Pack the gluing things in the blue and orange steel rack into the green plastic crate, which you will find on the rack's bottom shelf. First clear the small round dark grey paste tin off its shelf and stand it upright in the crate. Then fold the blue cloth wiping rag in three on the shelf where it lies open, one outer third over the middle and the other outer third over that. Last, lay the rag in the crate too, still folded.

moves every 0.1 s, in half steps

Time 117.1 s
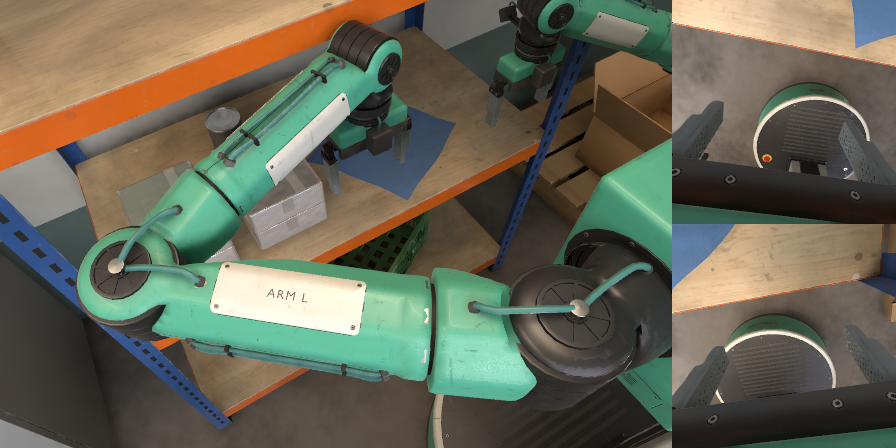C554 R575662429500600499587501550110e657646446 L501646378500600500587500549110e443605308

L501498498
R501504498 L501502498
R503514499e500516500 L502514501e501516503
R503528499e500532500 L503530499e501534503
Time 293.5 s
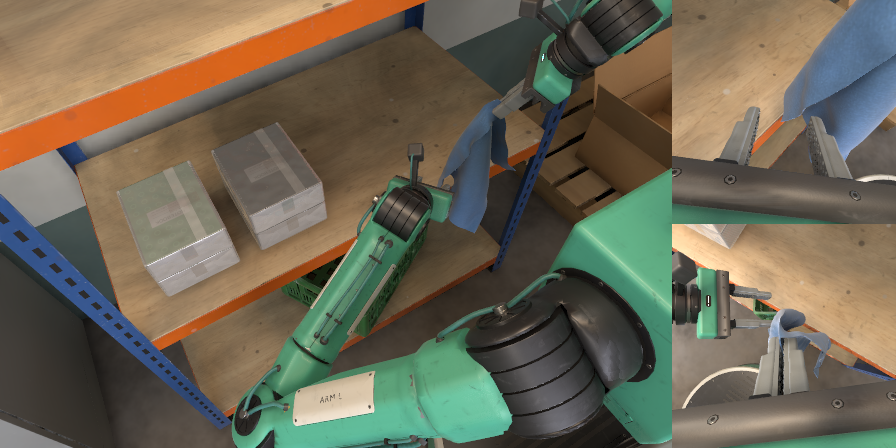C554 R557639402450585519535500594002e656600450 L533685403535557574590500457045e462688293

L513520518500500500491
L515526522
L514526521500500500496
L514522521
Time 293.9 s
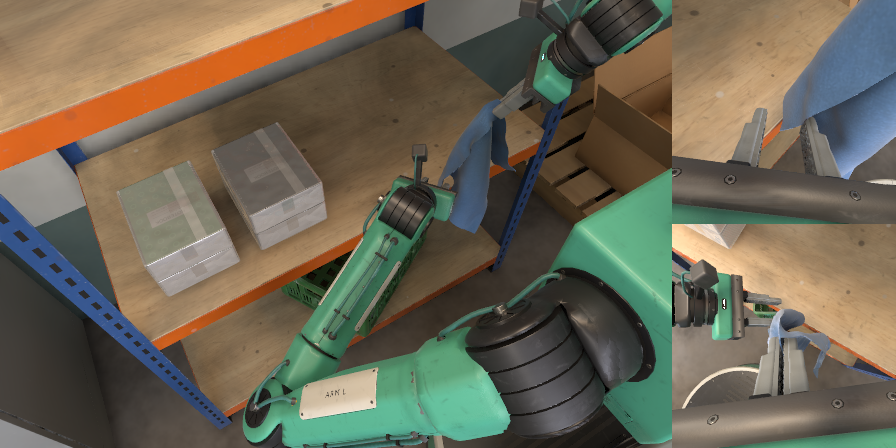C554 R557639402450585519535500594002e656600450 L535689407536557574590500457032e466692297

L513520518
L508512511
hold
L503498499
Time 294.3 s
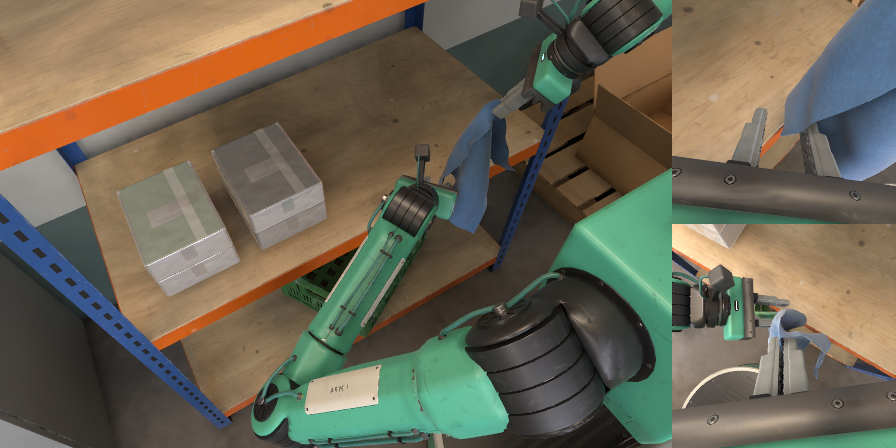C554 R557639402450585519535500594002e656600450 L537693410535557574590500457032e468694299

hold
L501498498500500500468
hold
hold
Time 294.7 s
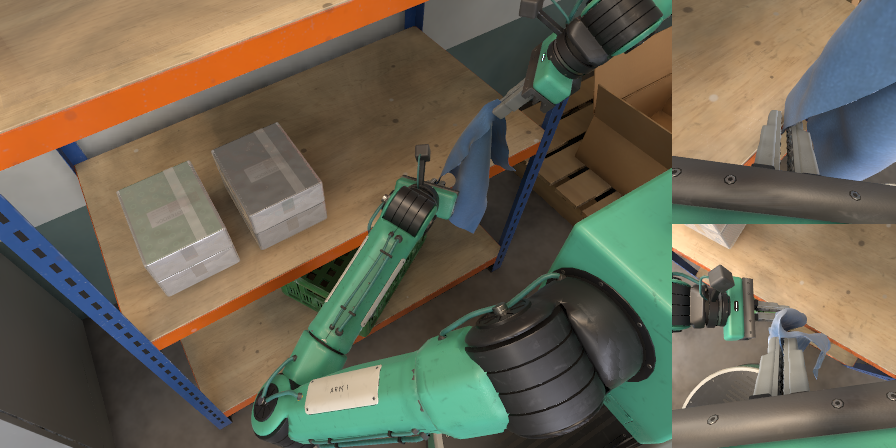C554 R557639402450585519535500594002e656600450 L537693410536557574590500457002e468694299

hold
hold
hold
hold
hold
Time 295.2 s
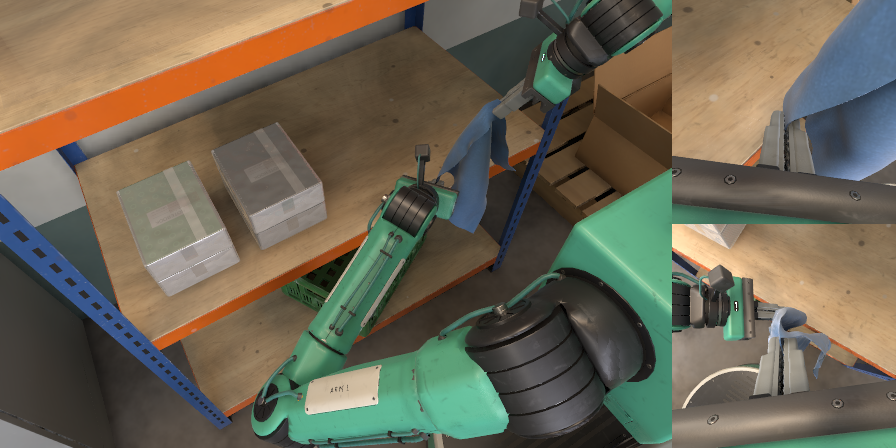C554 R557639402450585519535500594002e656600450 L537693410536557574590500457002e468694299

R505518498503492495500 L493500483496504507500
R512540500505482491500 L485502465491510513500
R518556501506476489500 L480504453487514520500
R521566500508472486500 L477506446482518524500
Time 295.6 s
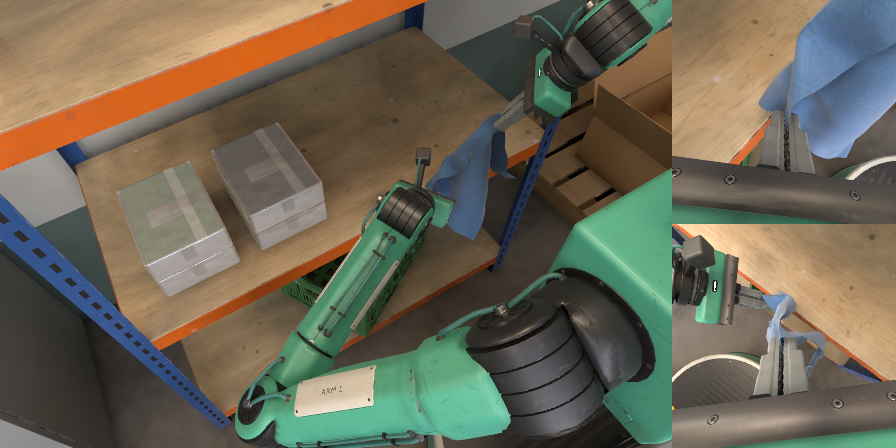C554 R559648403454587515522495597002e657604451 L534694402534566567586506450002e463689297

R519572499509470484500 L475508445481520526500
R516574500508470486500 L475510450482520524500
R514576499508470486500 L478514452482518524500
R513578498508470486500e497534505 L477516454482518524500
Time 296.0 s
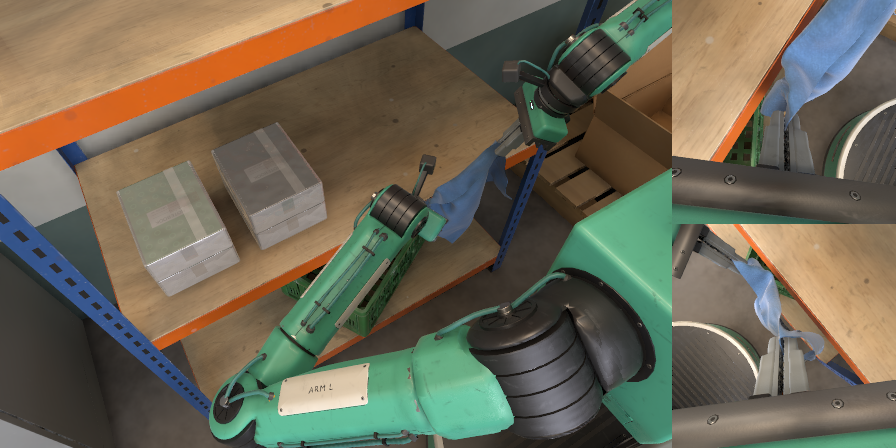C554 R562664403461591511499488599002e658613452 L528696392529580552577513437002e456679295

R511584497507472488500e494534503 L477520454485518524500
R509588496507474488500 L476526455486516522500
R506588497507476488500 L479530459487514520500
R505588498506476489500 L479532463485514519500
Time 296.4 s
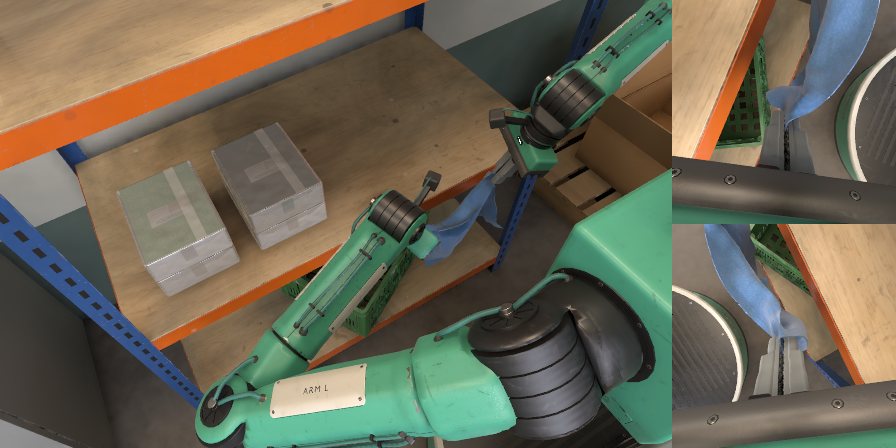C554 R564684402467594508479485597002e655621453 L523702382521589540566517427002e453674292

R505588498506476489500 L482532470485516519500
R504588497507476488500 L484530475485516519500
R502584496507476488500 L486526479487514520500
R501580498506478489500e478534499 L489522483487514520500
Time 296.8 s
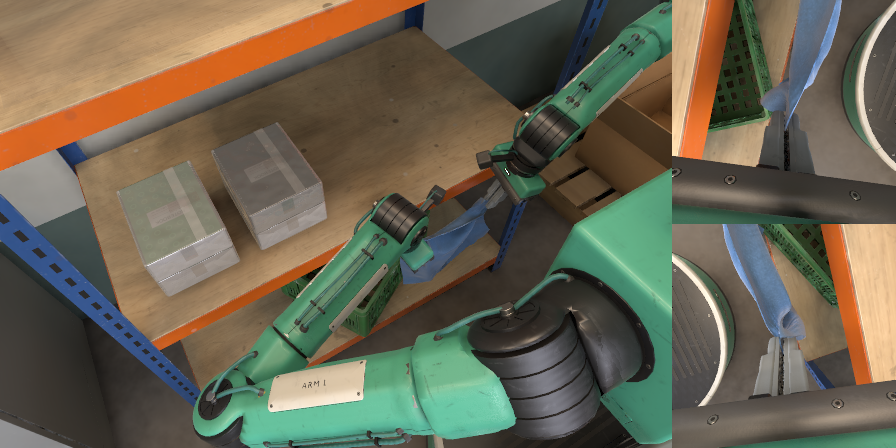C554 R564703402474596506461483590002e651631453 L519709377512595529555518419002e453673293

R501566498506482494500e480524498 L494516490490512515500
R501546498505486496500 L496510495493508510500
R501524498 L497506496496504507500
R503506499501498498500
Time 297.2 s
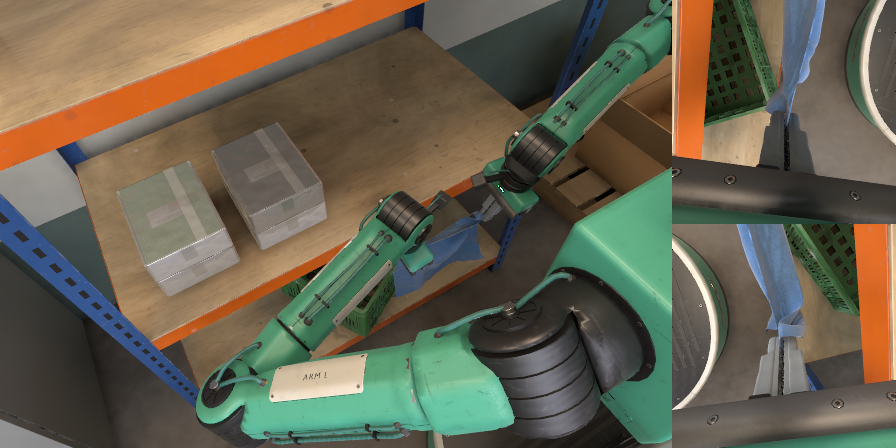C554 R564711402476597507453483586002e647635453 L518711376506597523550517415002e453673297

hold
hold
hold
hold
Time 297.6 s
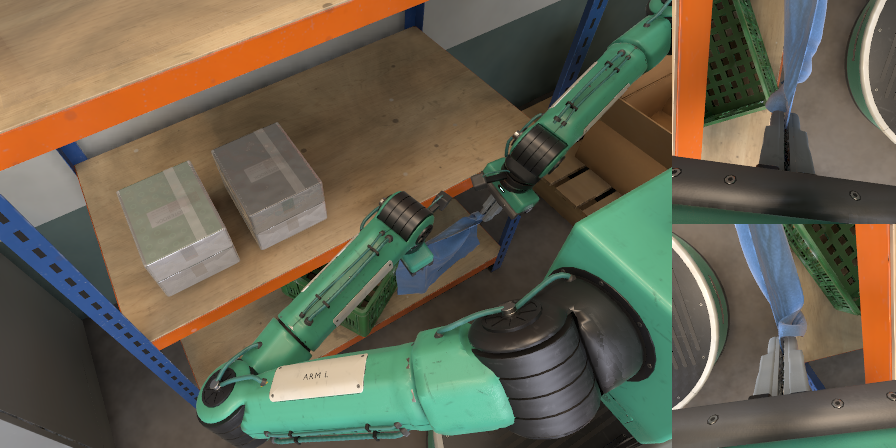C554 R564711402477597507453483587002e647635453 L519711376506597523550517415002e453673297

hold
hold
hold
hold
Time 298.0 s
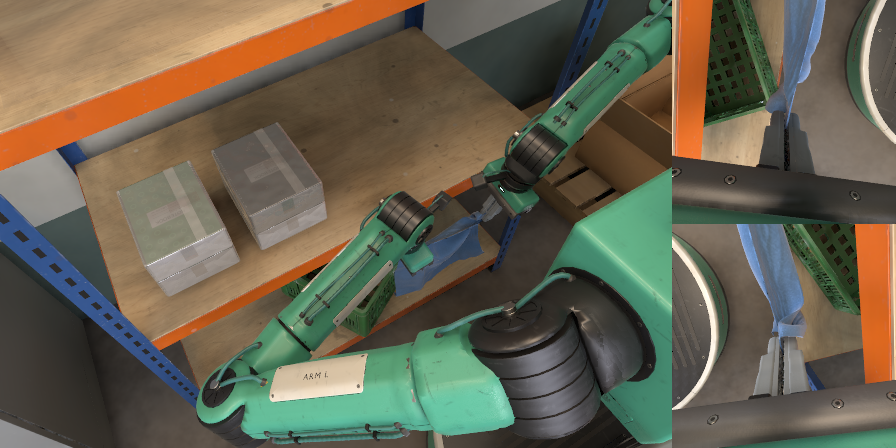C554 R564711402477597507453483587002e647635453 L519711376506597524550517415002e453673297

hold
hold
hold
hold
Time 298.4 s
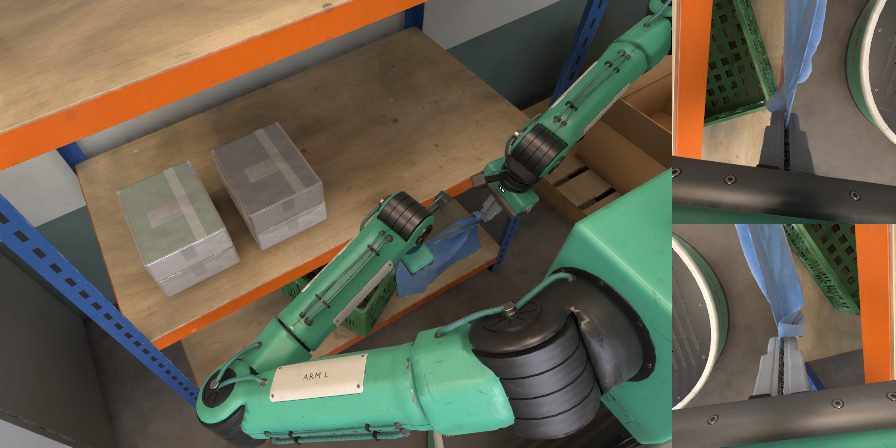C554 R564711402477597507453483587002e647635453 L519711376506597523550517415002e453673297

hold
hold
hold
hold
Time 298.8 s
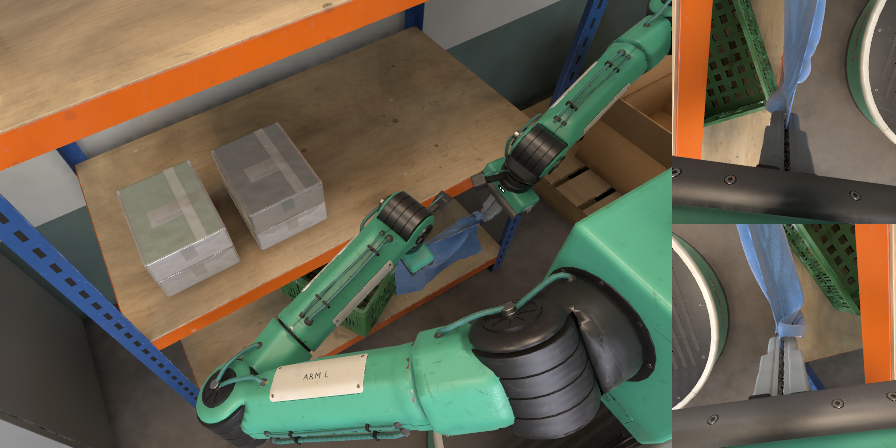C554 R564711402477597507453483587002e647635453 L519711376506597523550517415002e453673297

hold
hold
hold
hold
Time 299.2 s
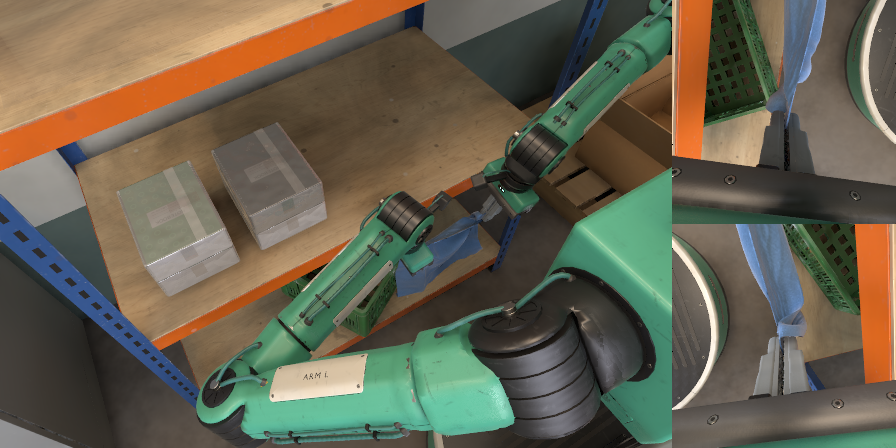C554 R564711402477597507453483587002e647635453 L519711376506597523550517415002e453673297

hold
hold
R500492500 L501492498
R500484500e500486500 L501482498e500486500
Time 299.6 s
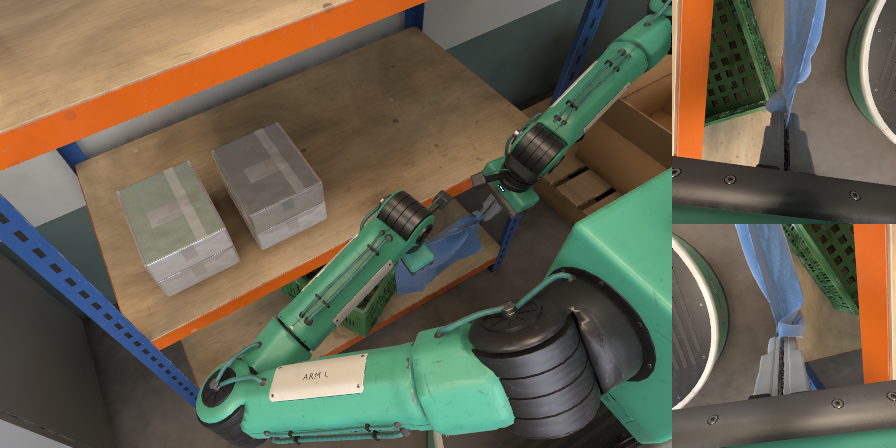C554 R564711402477597507453483587002e647635453 L519711376506597524550517415002e453673297

R501472498e500474500 L500472500e500474500
R503464499e500464500 L500464500e500464500
R503456499e500458500 L503456499e499460502
R501448498e502454501 L503448499e498454504
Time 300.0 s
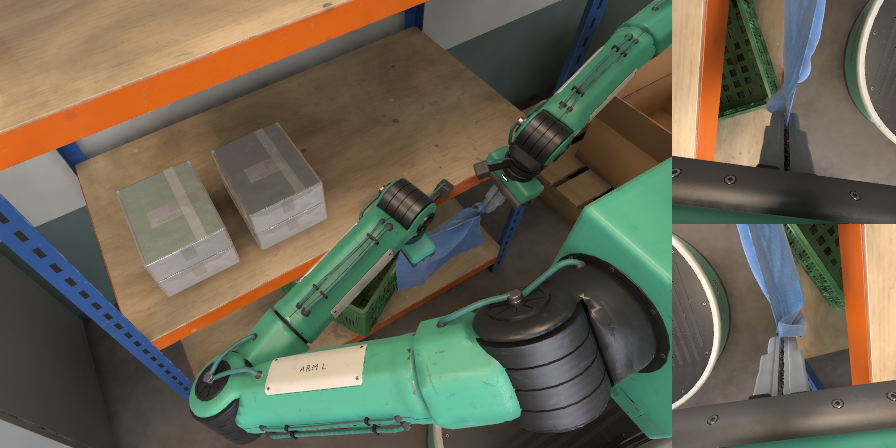C554 R564702402477597507453483587002e647628453 L519702376506597524550517415002e453666297

R501448498e500454500 L501448498e499454502
R500452500e500454500 L501452498e500456500
R500456500e500456500 L501456498e500458500
R503458499e500458500 L502456501e499458502
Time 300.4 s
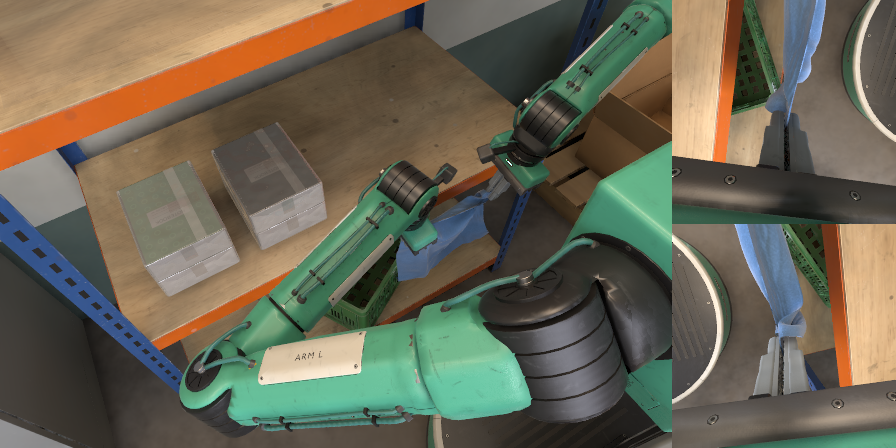C554 R564692402477597507453483587002e647618453 L519692376506597523550517415002e453657297

R503456499e502458501 L500454500e499458502
R503458499e502460501 L501458498e500460500
R501460498e500462500 L501460498e501462498
R501458498e500460500 L503458499e500458500
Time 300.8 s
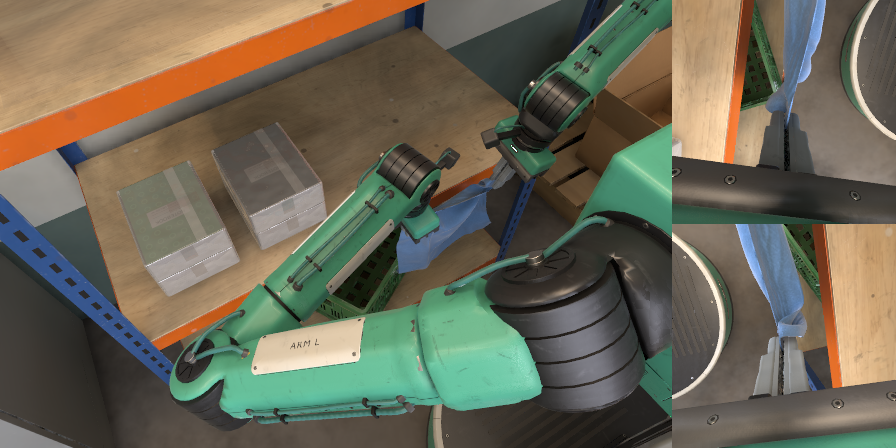C554 R564683402477597507453483587002e647609453 L518683376506597523550517415002e453648297

R501454498e500458500 L502454501e499456502
R503458499e500458500 L500456500e500458500
R503458499e500458500 L501456498e500458500
R500456500e500458500 L501456498e500458500
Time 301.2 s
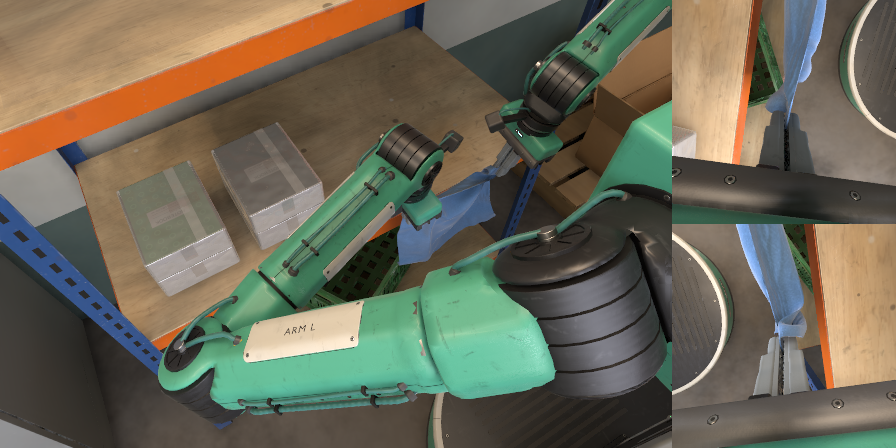C554 R564675402477597507453483587002e647600453 L518675376506597523550517415002e453638297

R500456500e500458500 L501456498e500458500
R501458498e500458500 L501458498e500458500
R503456499e500458500 L503456499e500458500
R503456499e500458500 L503456499e500458500
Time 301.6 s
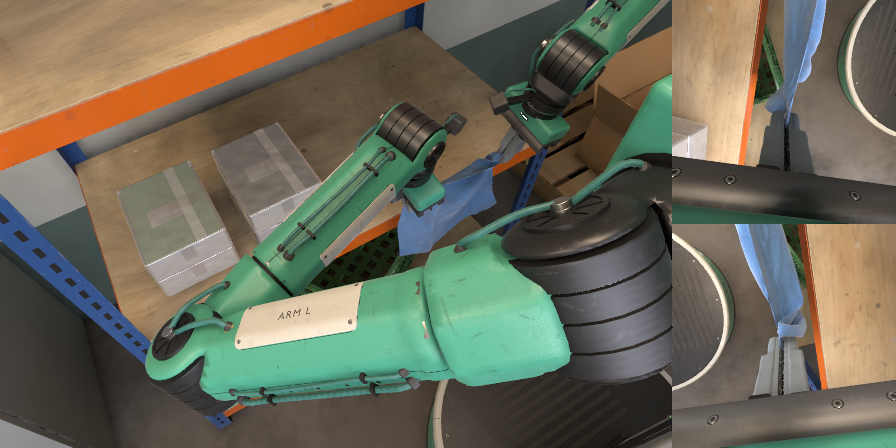C554 R564665402477597507453483587002e647591453 L519664376506597524550517415002e453629297

R503456499e500458500 L501456498e500458500
R501460498e500460500 L501458498e500460500
R501460498e500460500 L500458500e500460500
R503464499e500462500 L502464501e501460498
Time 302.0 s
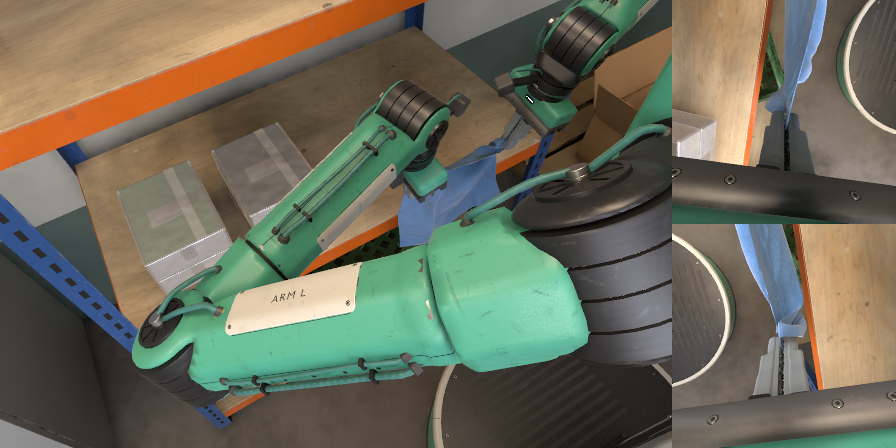C554 R564656402477597507453483587002e647582453 L518656377506597524550517415002e453621297

R503470499e500468500 L503472499e502464496
R503482499e500480500 L502482496e501478498
L501492498
R500498500
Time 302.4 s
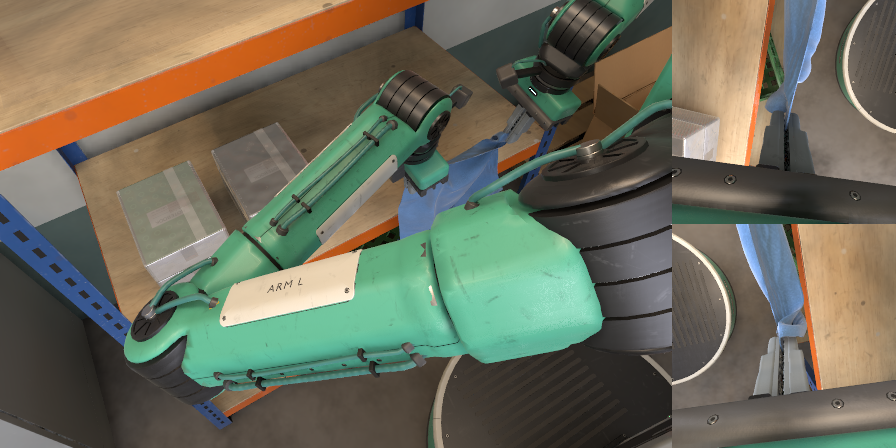C554 R564653402477597507453483587002e647577453 L519653376506597523550517415002e453616297

hold
hold
hold
R500516504508500502500 L498514504506500506500
R495536509516502504500 L497534510512498511500
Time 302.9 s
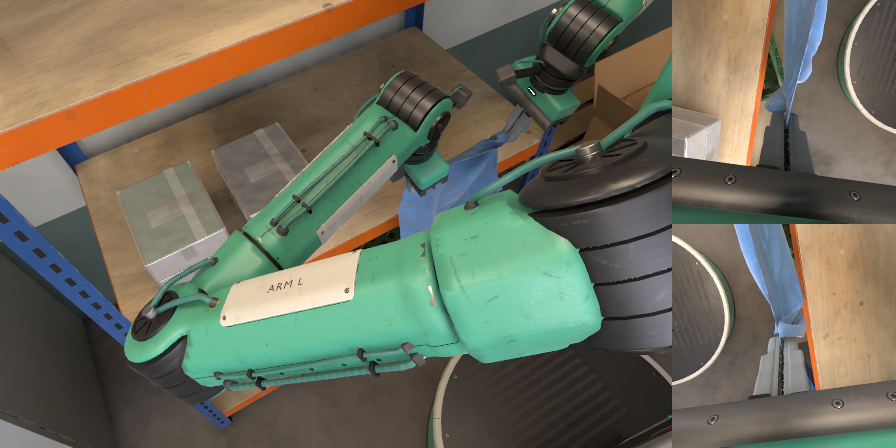C554 R564655403476597509453481586002e647578453 L518654377505597525550519415002e453616296

R492550511520502504500 L495552513515498515500
R492556514524502506500 L494558515518498517500
R492560514526502507500 L493558517520496518500
R493556512525502509500 L494556515517496518500
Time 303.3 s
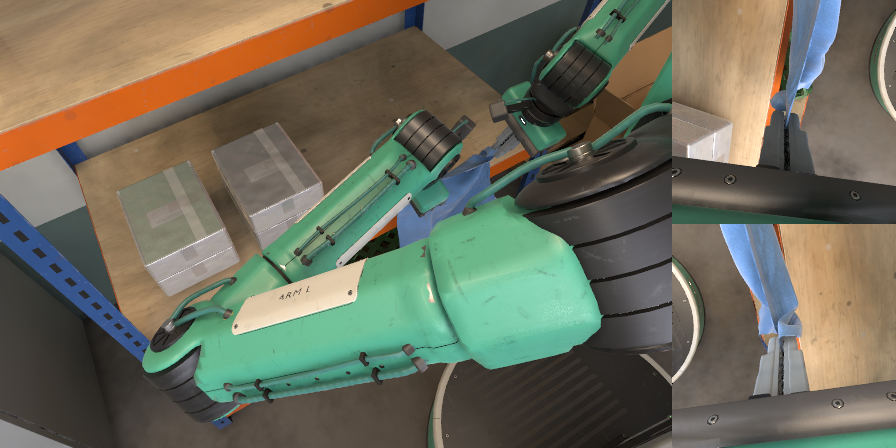C554 R562667406473593525455465582002e641588451 L517667380493593537548535420002e457622294

R494544511519502506500 L494546511515498515500
R496532507514502503500e480524491 L498534508510500510500
R498518504508502502500e487510495 L498516504506500506500
hold
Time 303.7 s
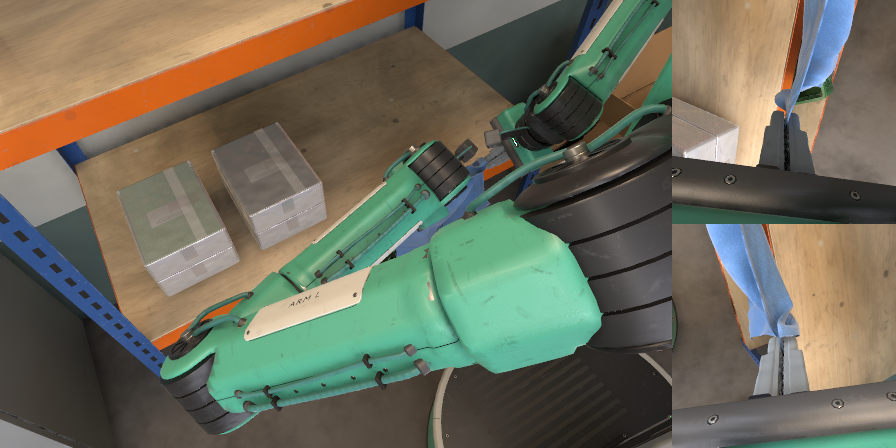C554 R561675408471589535458455579002e637593449 L516675382486589543545545423002e460626292

R501498498
hold
hold
Re518524496
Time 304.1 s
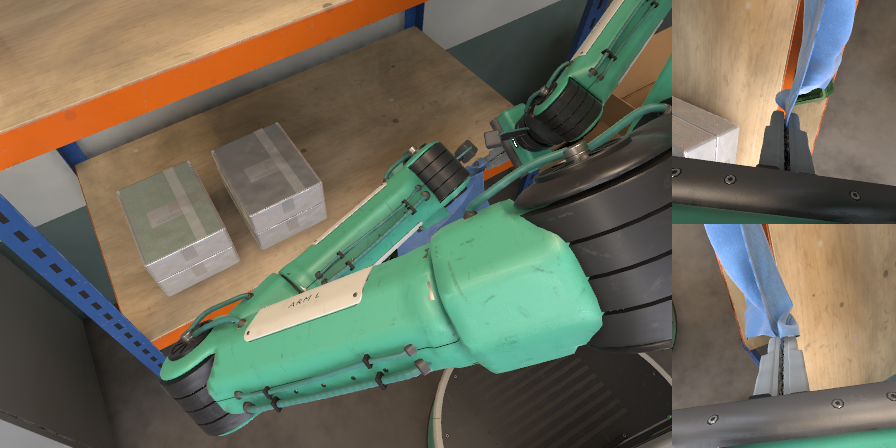C554 R561675408471589535458455579002e637594449 L515675382485589544545545423002e459626292

Re539558487
Re553580479 L503498499
Re552584471
Re548582467
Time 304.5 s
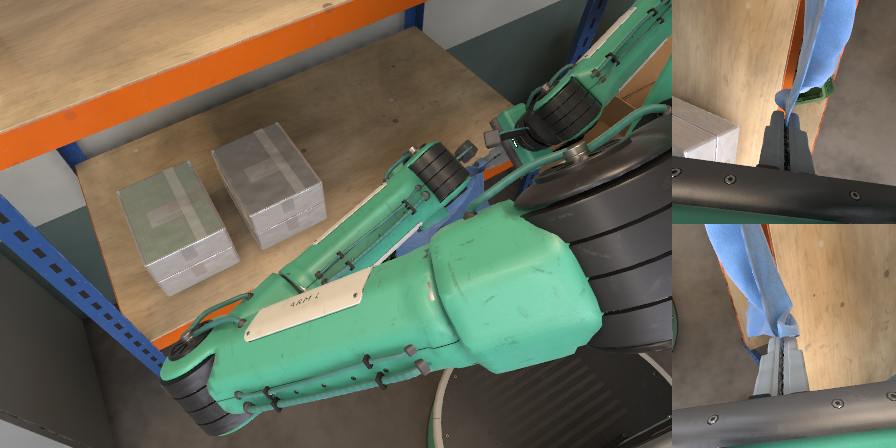C554 R561675408471589535458455579002e646608445 L516675382485589543545545423002e459626292

Re543578462
Re542576457
R503498499e537574452
Re533574447
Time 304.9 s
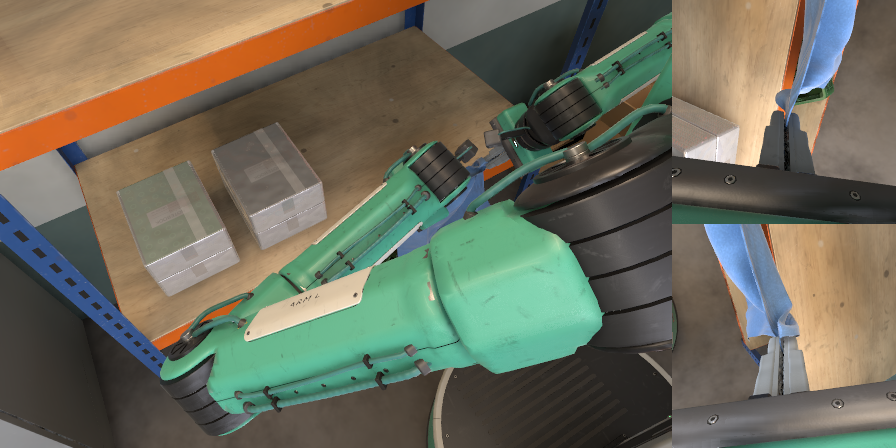C554 R560675408471589535457455579002e655624436 L516675382485589544545545423002e459626292

R503498499502502501500e528572445
Re524568440
Re521566436
Re519564431
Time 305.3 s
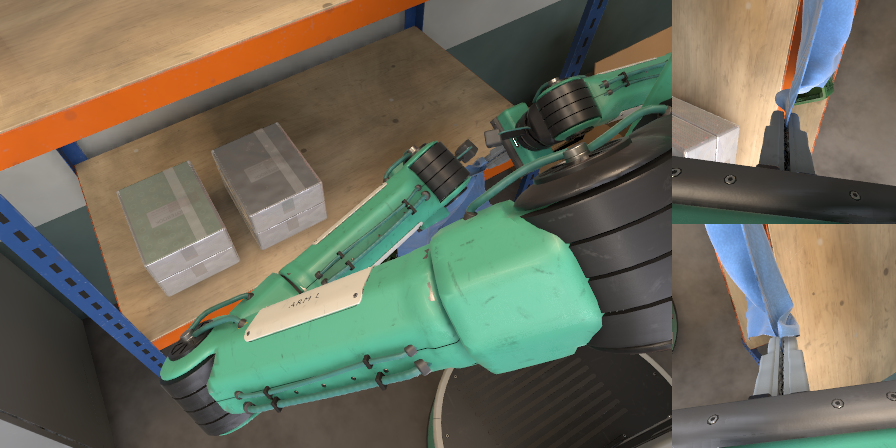C554 R561675408471589535458455579002e661639424 L516675382485589544545545423002e459626292

R503500499e515562426
Re510560423
Re505556421
R503498499501500498500e500552416
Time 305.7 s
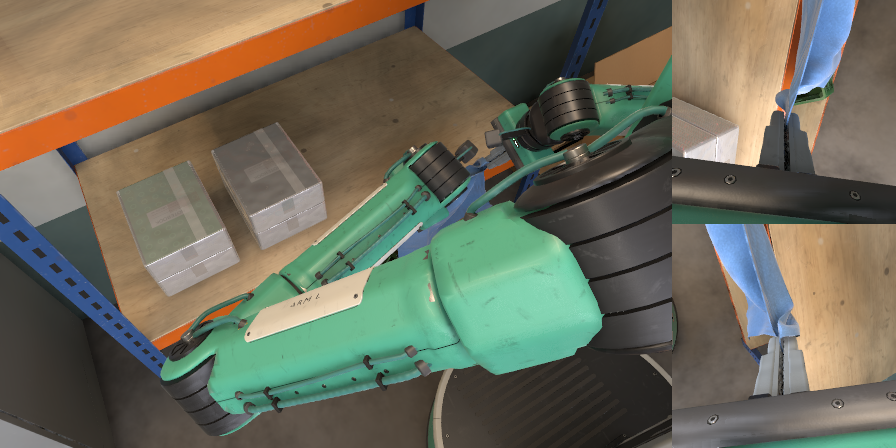C554 R561675408470589535458455578002e664652407 L516675382485589543545545423002e459626292

Re496548411
Re492546409
Re489542407
R503500499500502500500e487532423
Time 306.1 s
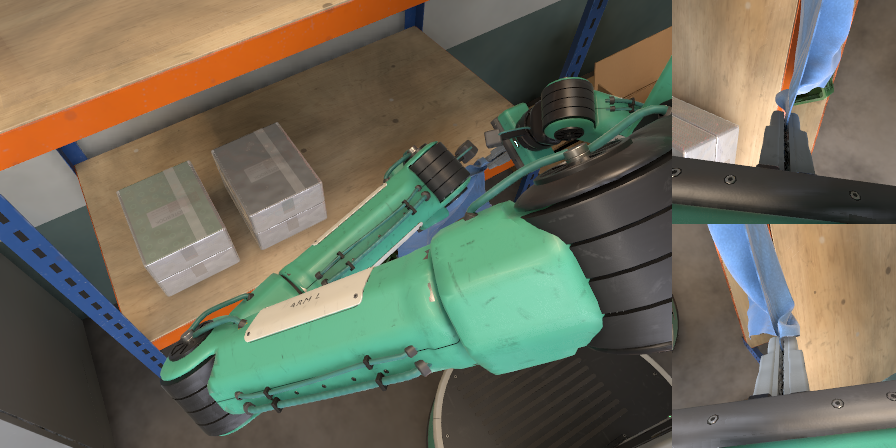C554 R561675408471589535457455578002e662662388 L516675382485589543545545423002e459626292

Re492516457
hold
R502498501502500501500
hold
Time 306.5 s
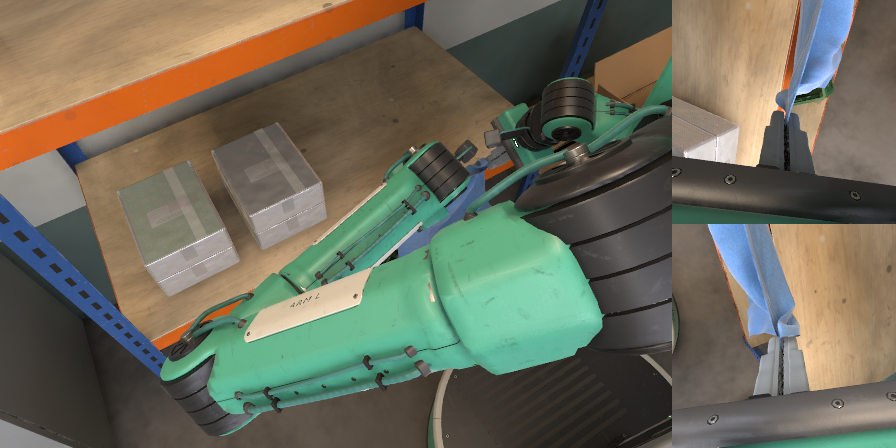C554 R561675408471589535458455579002e661664382 L516675382485589543545545423002e459626292

hold
R492516514499500497500 L492516514499498502500
R484536530498500495500 L484536530496498503500
R477546542498500495500 L477546542494500503500
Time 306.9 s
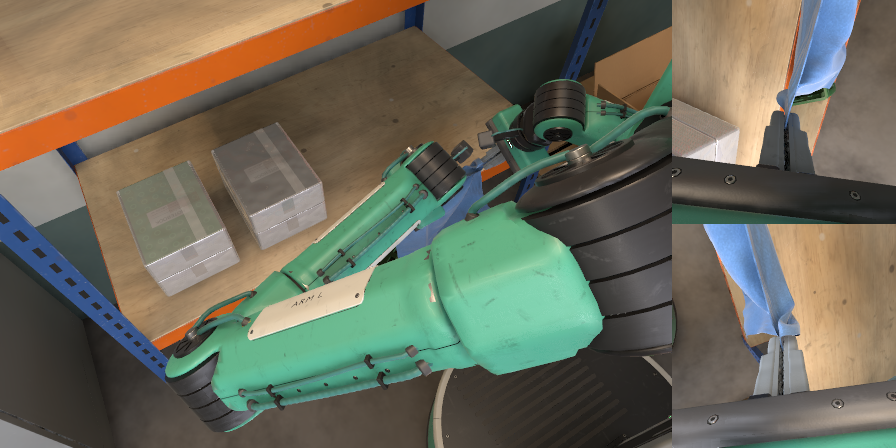C554 R559679411473590535457456579002e660664384 L514678385484589542546544423002e460627294

R476546548498500495500 L473546549492500502500
R473540554498502495500 L469540554492498502500
R468536558499502493500 L468534558495498502500
R465528561499500493500 L467526562496500503500
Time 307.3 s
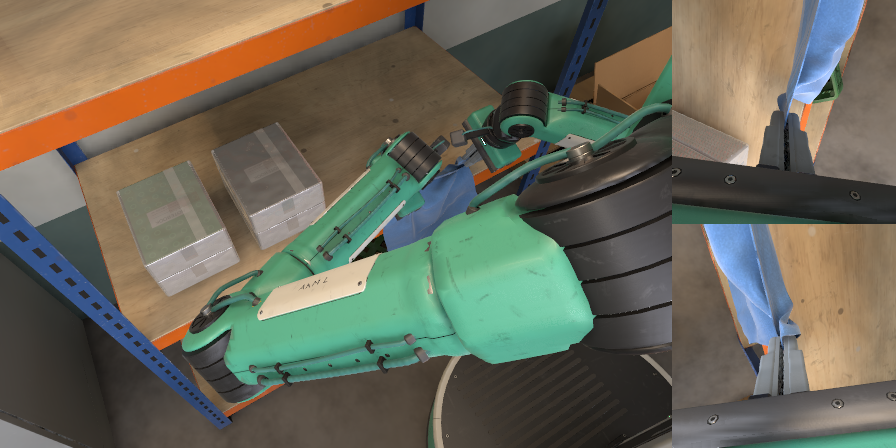C554 R553688423478591534456459580002e653662389 L507688397483591537546540421002e463629302

R464522562500500496500 L464522562495500504500
R466516563500500496500 L465516565495498504500
R466514563501500494500 L465514565496498503500
R465512565501502494500 L464510567498500504500
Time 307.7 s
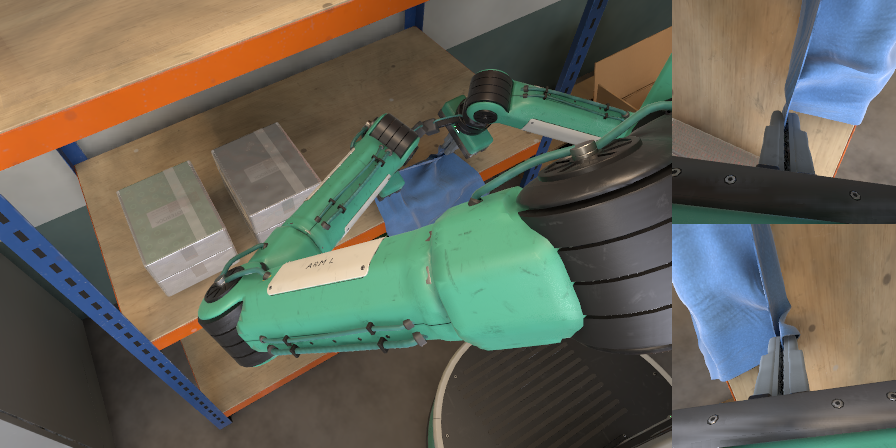C554 R545692437482592534454462580002e643659396 L499692411481592533546538420002e465630312

R462510566 L464510567497500505500e512492557
R464508567501500498500 L464508567
R465506565501500498500 L464504567498500504500
R464506567501500498500 L462504566
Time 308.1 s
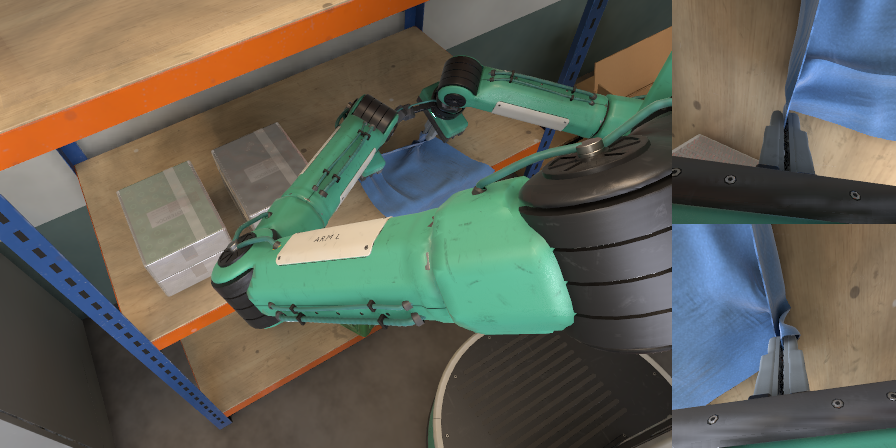C554 R538695450485593534454463580002e633654402 L492695424479592531545538419002e468629324

R462504566 L464504567
R462504566503500499500 L463504569
R463504564 L464504567499498502500
R464502567 L464500567
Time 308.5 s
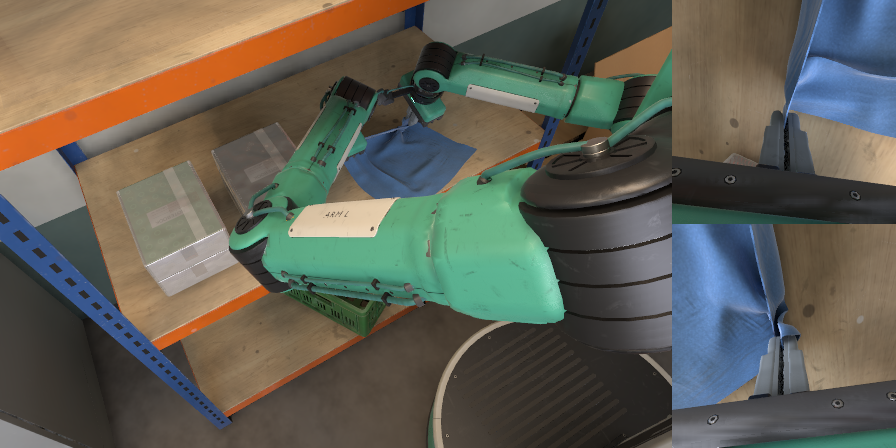C554 R528696466486593535454463580002e621647408 L482696440478593530545537419002e473627335

R465500565500500500500 L465500565
R470498552 L469498554
R477498538501498498500 L478498540
R489498519 L489496521
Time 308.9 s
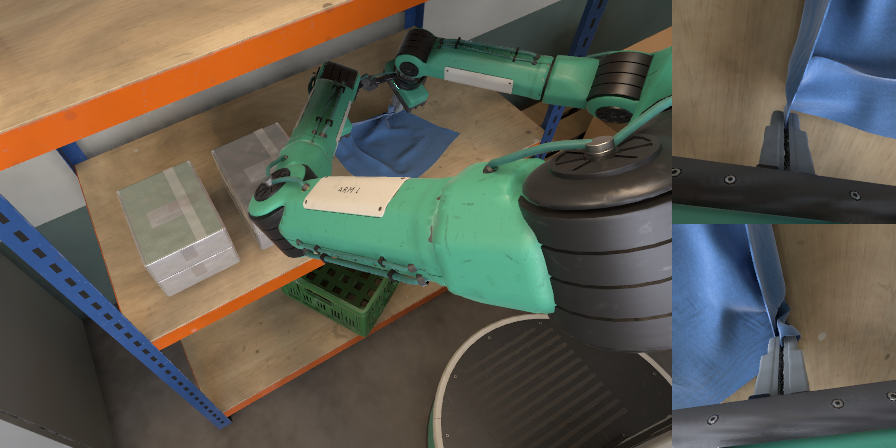C554 R521697478486593535453463580002e610638413 L476697452478593530545537419002e478625346

R499496506
hold
hold
hold
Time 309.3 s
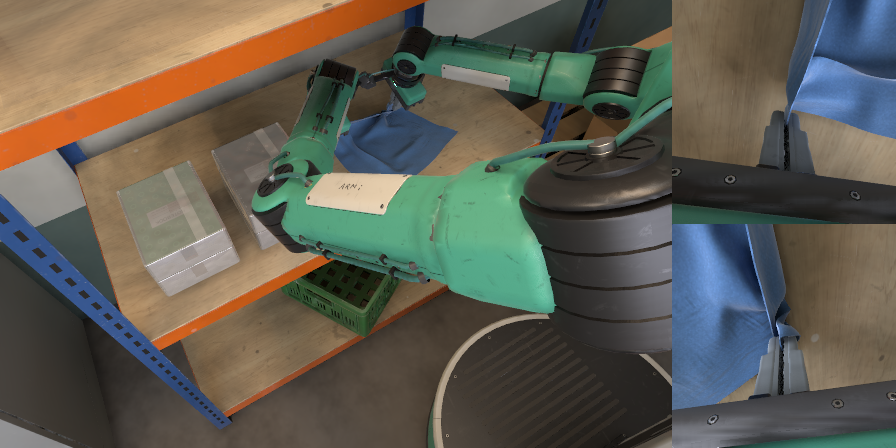C554 R521697479486593535453463580002e609637413 L475696453477593530545537419002e479624346

R500494500497512505500 L502494496
R500490500496524511500 L506490494500498500500
R500486500494532515500 L507486492500496500500
R500486500493532517500 L507484492500494500500
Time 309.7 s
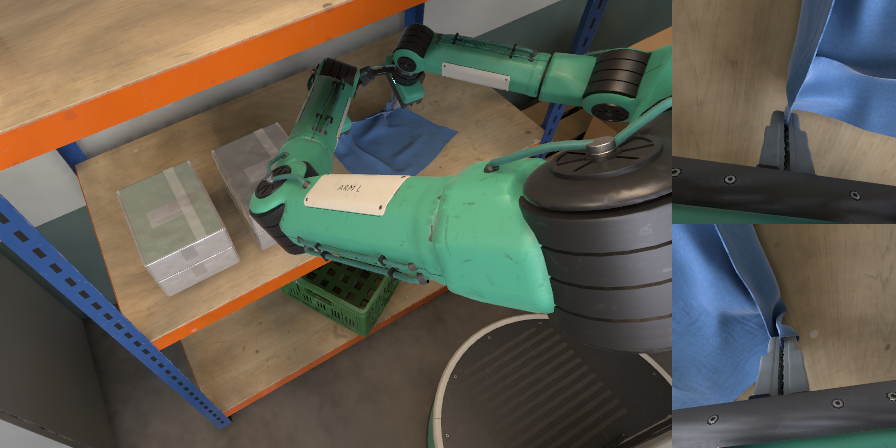C554 R521695479485593534468463587002e609638412 L476695452477593530546537420002e478624345

R500486500491534516500 L506484494500494500500
R502488501492534514500 L506486494500496500500
R500486500494534515500 L506488494500496500500
R500488500493532517500 L507488492500494500500
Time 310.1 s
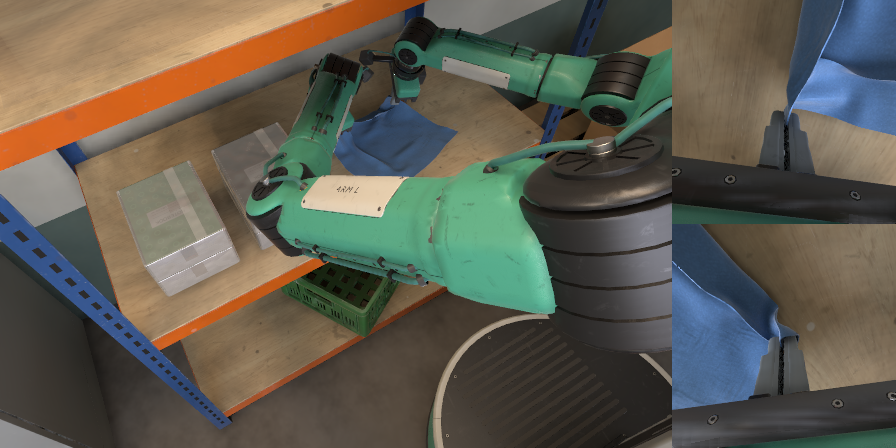C554 R520693479483593533495466594002e608639411 L476693451476593529550537422002e477624345

R500488500491532516500 L507488492
R501488503491534516500 L507488492501496498500
R500488500494534515500 L507488492499494497500
R500488500494534515500 L507488492
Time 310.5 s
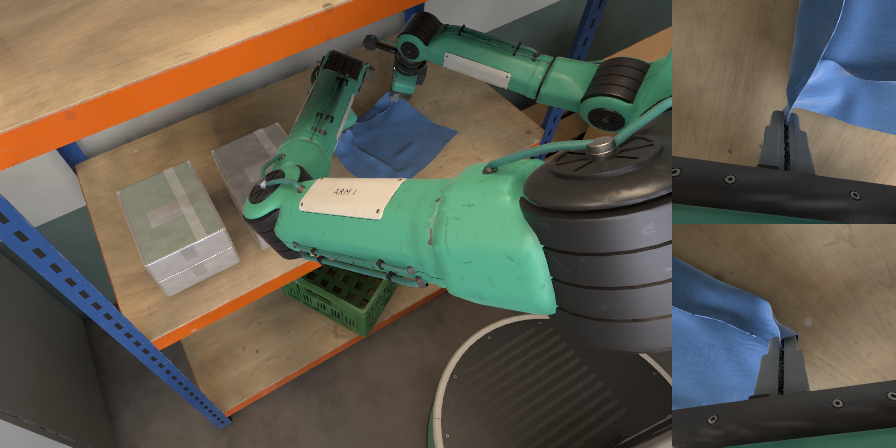C554 R520691480480593532522472594002e608640409 L478691449476593528553537424002e476624344

R500490500494532515500 L507490492500496500500
R500492500491532516500 L507492492500494500500
R500492500491534516500 L507492492500494500500
R499490502494534515500 L507492492500496500500
